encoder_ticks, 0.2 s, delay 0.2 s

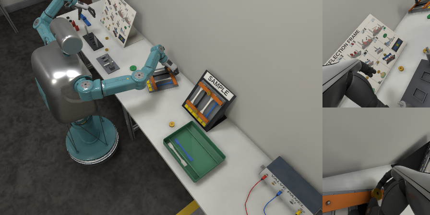R joints 97 22 -86 60 48 -96 99, 683 -266 31, 0 0 -100, 45 -89 0, 11, tips 17 28 107, 18 64 108, 7 45 63. L joints -7 78 52 103 94 -88 -13, 428 504 172, 0 0 -100, -94 33 0, 96, tips 15 12 123, 21 -106 124, 4 -106 125. Torso joints 211. Base. Camera -34 -1134 1281, 32 45 -83, 81 -59 0
3152,2302,1069,2736,2596,956,3179,11,17,28,107,18,64,108,7,45,63,1970,2937,2640,3220,3118,1049,1903,96,15,12,123,21,-106,124,4,-106,125,211,0,0,2048

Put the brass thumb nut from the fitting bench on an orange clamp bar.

3155,2395,1053,2865,2607,1072,3032,16,16,25,106,18,66,107,7,44,63,1970,2936,2640,3220,3118,1050,1902,96,15,12,123,21,-106,124,4,-106,125,211,0,0,2048
